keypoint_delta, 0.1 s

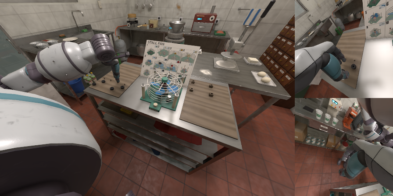R 638 211 -64, 0 100 1, -76 0 -64, 36, tips 21 30 153, 30 86 155, 6 86 155. L -203 368 571, 0 100 0, 28 0 -96, 40, tips 22 -28 153, 29 -88 154, 6 -88 154. Base. Head 45 45. Camera 496, 0 70 71, 100 0 0

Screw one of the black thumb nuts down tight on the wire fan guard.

R500500500503500503496500497t499500500i500500500m500500500 L452516505496500510499500490t500489498i500507499m500504499 B500500500 E499500
